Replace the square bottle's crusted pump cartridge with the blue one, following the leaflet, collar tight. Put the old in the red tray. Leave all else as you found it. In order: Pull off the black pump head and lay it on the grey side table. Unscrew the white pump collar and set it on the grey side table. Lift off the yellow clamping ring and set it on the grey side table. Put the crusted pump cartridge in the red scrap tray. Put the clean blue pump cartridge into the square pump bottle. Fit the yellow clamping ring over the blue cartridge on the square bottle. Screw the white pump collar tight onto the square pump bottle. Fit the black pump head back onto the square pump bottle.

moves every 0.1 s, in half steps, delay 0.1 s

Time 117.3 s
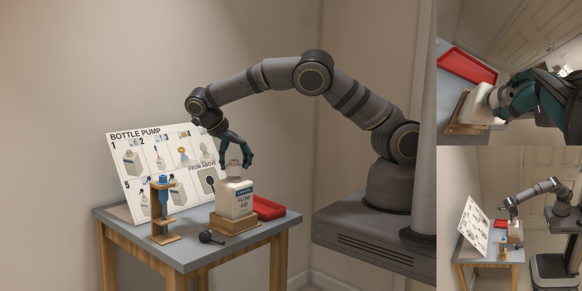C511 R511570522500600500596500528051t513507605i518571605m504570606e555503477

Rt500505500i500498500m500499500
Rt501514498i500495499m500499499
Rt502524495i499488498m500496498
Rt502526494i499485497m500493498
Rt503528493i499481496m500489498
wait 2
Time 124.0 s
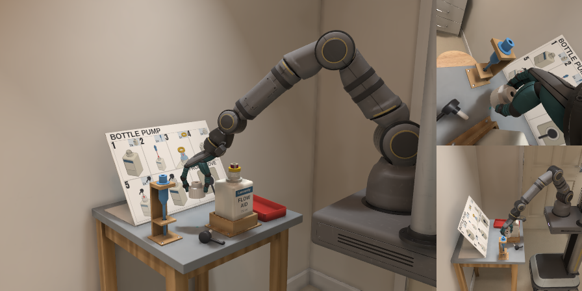C511 R484586512502600498408503539040t513513604i518565605m503565606e569490485

R478618495505572503500
R487600497505552503500
R494576500504532502500
R501552502
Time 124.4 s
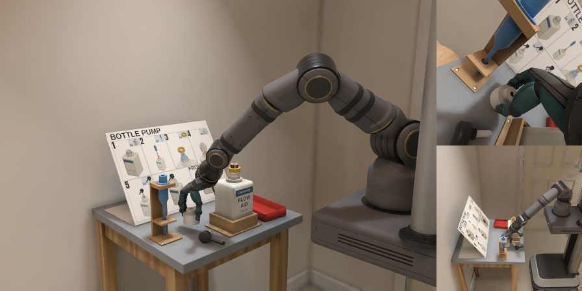C511 R480604511501600498430501571040t513513604i518565605m503565606e554506465

R501532502
hold
Rt501519496i499488497m501493498
R501500502500502500500t500504500i500497500m500498500
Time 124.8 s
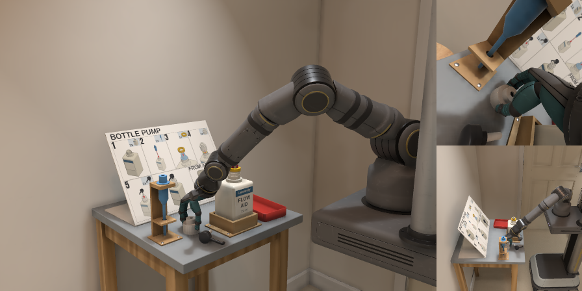C511 R480610510500600500433501574040t513513604i518565605m503565606e551512461

R501496502t500499500i500501500m500501500
Rt500499500i500501500m500502500
Rt500499500i500502500m500502500
Rt500498500i500502500m500503500
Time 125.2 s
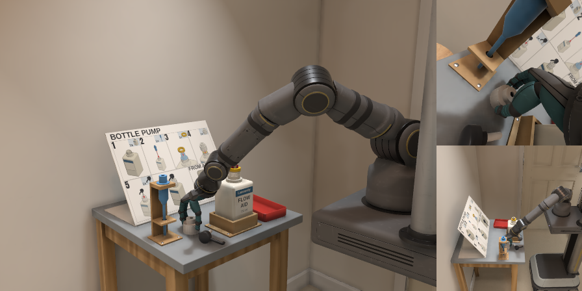C511 R480609510500600500434501575044t512510605i518567605m503567606e551513460

Rt500494500i500507500m500506500
Rt500496500i500505500m500505500
Rt500498500i500502500m501503500
R501490502
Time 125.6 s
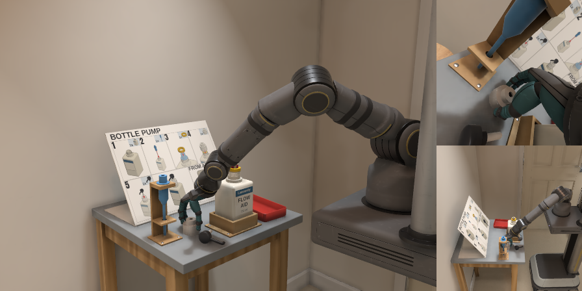C511 R480609510500600500434501575054t512506605i518573606m503572606e551513460

R501474502t500501500m500498500
R501448502m500499500
R501424502500498500500t501509500i500495500m500497499
R507400505500492500500t500503500i500498500
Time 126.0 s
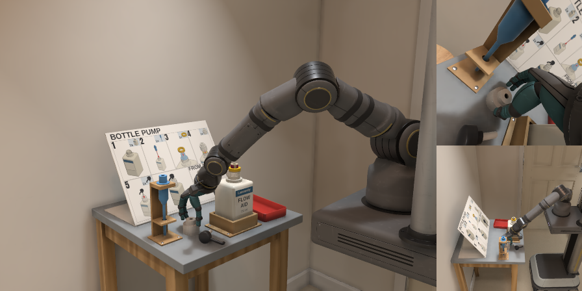C511 R480605510500600500434501575052t512507605i518572606m503571606e552511460

R515382508500484500500t500508499i500496499m500496499
R533372514500472500500t500499500i500499500m500499500
R552366519500460500500
R572370526499448498500i500501500
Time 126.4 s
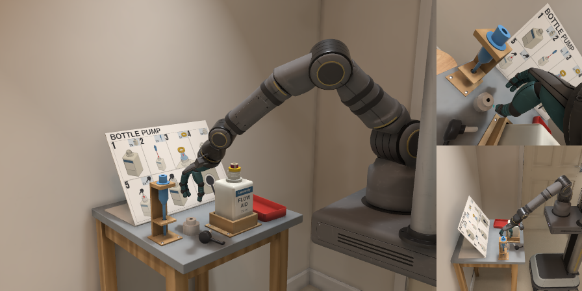C511 R483586512500600500427500568043t513513604i518568605m503568605e560499463

R588376530499438498500
R599390534499434498500
R607402538500434500500
R599430534501444502500
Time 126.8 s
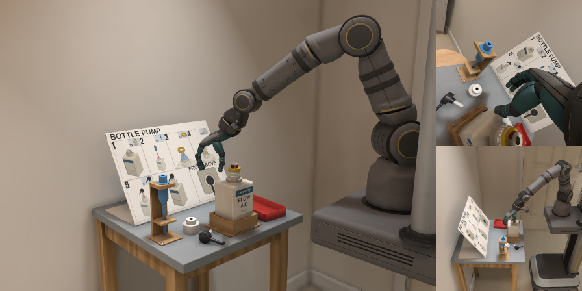C511 R497567516501600499409501541045t513510605i518568605m503568605e580483478

R587462529501456502500
R561494519500470500500
R537516513499480498500
R516522507
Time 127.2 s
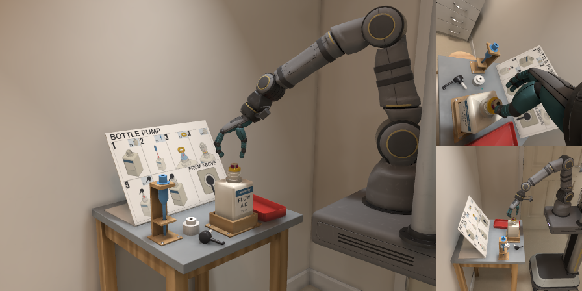C511 R510561520500600501402500518046t513510605i518569605m503568605e595478482

R505518503
hold
hold
hold
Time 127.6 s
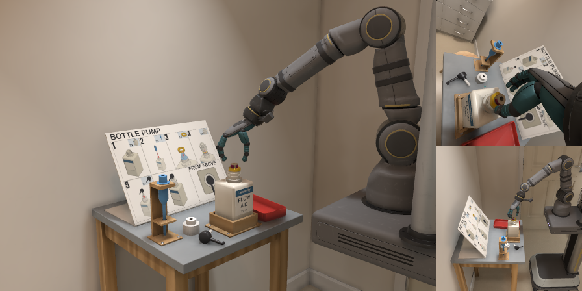C511 R511564521500600500401500514046t513510605i518569605m503568605e595479482

R503512500
R504524499
R506532498
R504532499t500503500i500497500m500498500
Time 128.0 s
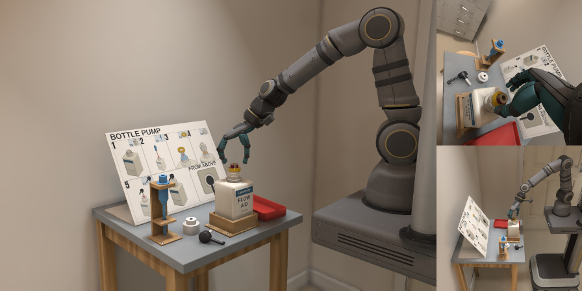C511 R512566520500600500401500515046t513510605i518569605m503568605e594479483

R503524500t500508500i500492500m500492500
R501516502t500502500i500499500m500500501
Rt500506499i500497500m500499500
Rt500503500i500496500
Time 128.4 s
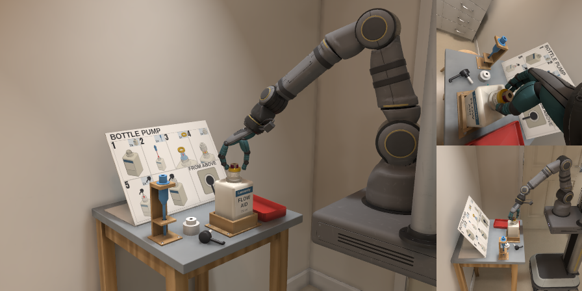C511 R512570520500600500401500515038t513515605i518564605m503565606e592479484

Rt500504500
Rt500503500i500495500
Rt500501500i500499500m500499500
Rt500505499i500497499m500498500
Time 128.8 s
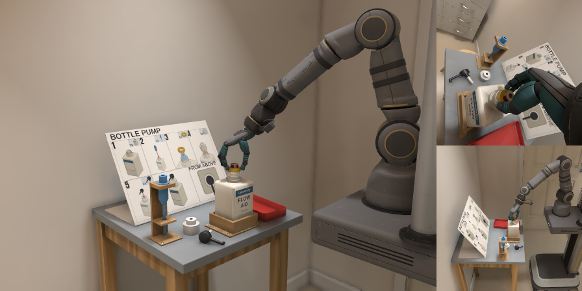C511 R512570520500600500401500515032t513519604i518561605m503565605e592479484

Rt500506499i500496499
Rt500502500i500498500m500499500
Rt500504500i500496500m500497500
Rt500505499
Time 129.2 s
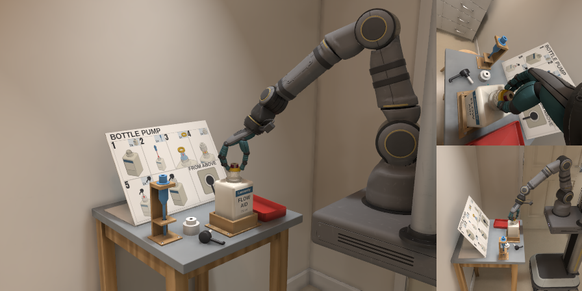C511 R512570520500600500401500515030t513520604i518560605m503564605e592479484

Ri499495499
Rt500507498i499494499m500495499
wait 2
R501486502t500507499
R501472502
R499458498
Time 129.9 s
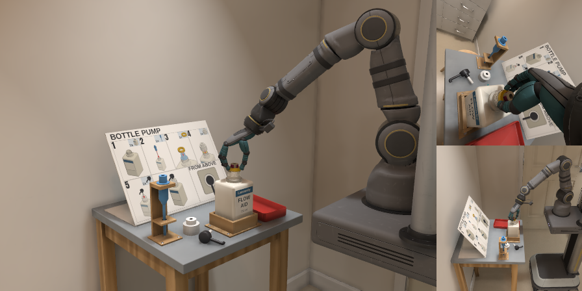C511 R512570520500600500401500514028t513521604i518559605m503563605e592479484

R492456491t500505499i500495499
R476470471t500495501i500502500m500497500
R455494446
R437528422
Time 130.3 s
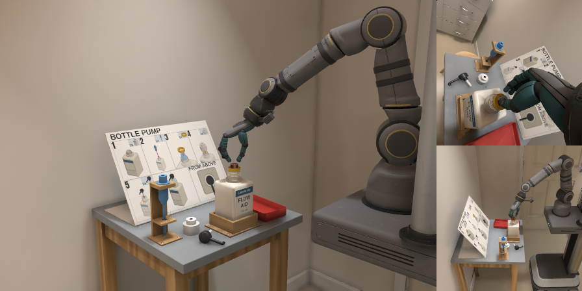C511 R511563519500600500401500515017t513527603i517554605m503559605e595478482

R439542421
R458534444
R481516474
hold
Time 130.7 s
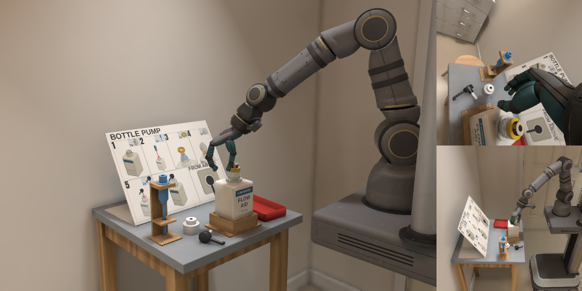C511 R501568507501600500401501514024t513522604i517558605m503558605e589480481

hold
R503486503t500498500i500501500m500501500
R506472510t500492500i500507500m500507500
R521458532t500489500i500511500m500511500
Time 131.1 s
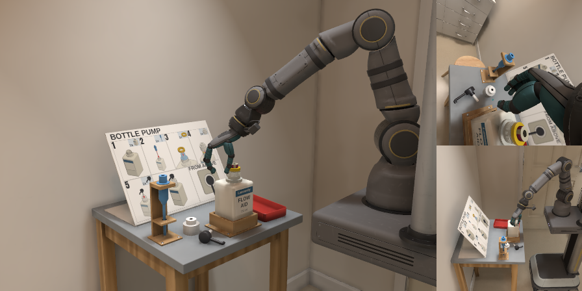C511 R501568506501600500401501515024t513521604i517558605m503558605e589480481

R538454557
R551468580
R555488584
R543510566
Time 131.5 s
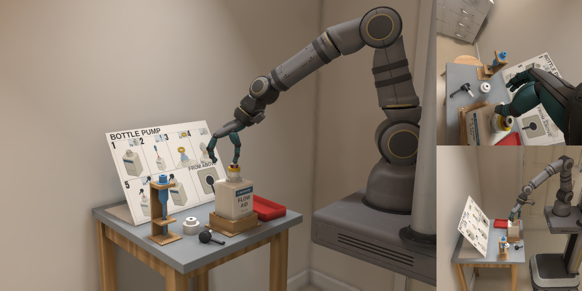C511 R505562513500600500401500515045t513511604i517568605m503568605e594479481

R528522542
R513522518
R504514507
hold
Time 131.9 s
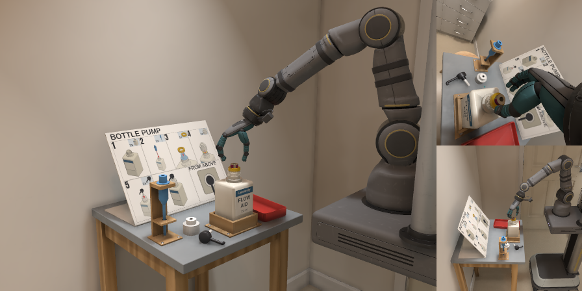C511 R511564521500600500401500514046t513510604i517569605m503569605e594479483

R501502502
hold
hold
hold
R500512503
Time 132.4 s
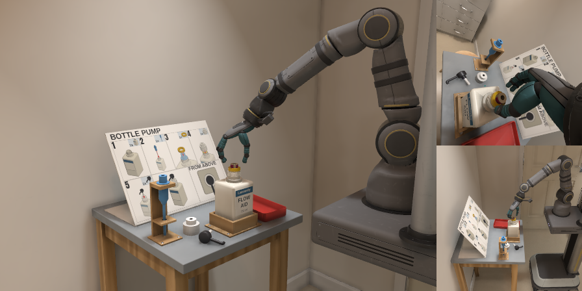C511 R511565521500600500401500515046t513510604i517569605m503569605e594479483

R500524503
R500534503
R501534502t500503500i500497500m500498500
R501524502t500506500i500491500m500492500
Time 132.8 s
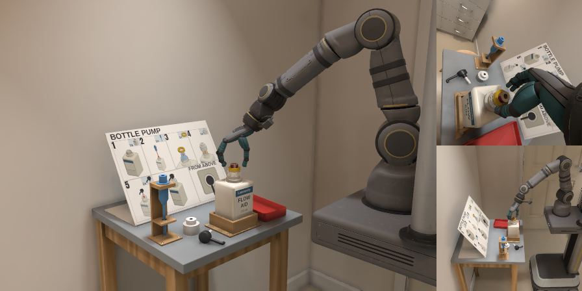C511 R511568522500600500401500515046t513510604i517569605m503569605e592479484

R501516502i500489500m500489500
Rt500505500i500495500m500495500
Rt500504500i500496500m500496500
Rt500501500i500499500m501500500
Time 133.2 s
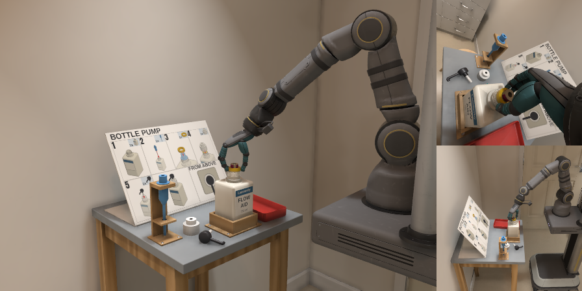C511 R511571522500600500401500515032t513515605i517560605m503560605e591480485

Rt500505499i500496499m500498499
Rt500509498i500494499m500497499
Rt501510498i500494499
Rt501510498i500493498m500496499
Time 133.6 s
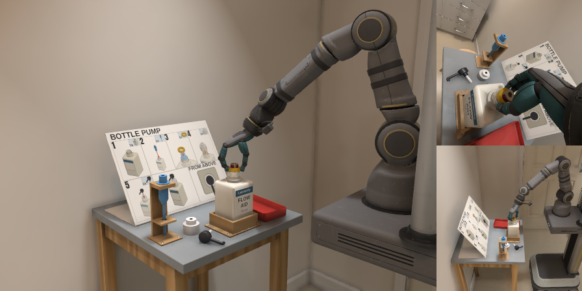C511 R511571522500600500401500515030t513517604i518559605m503559605e591480485

Ri500492498m500495499
R501492502
R501478502t501510498
R499464498
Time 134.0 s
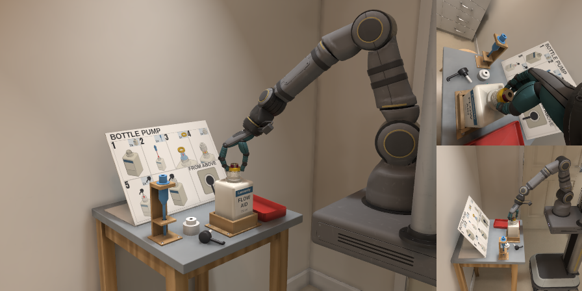C511 R511571522500600500401500515029t513517604i518559605m503559605e591480485

R496454495
R483464480
R467482457
R446512433
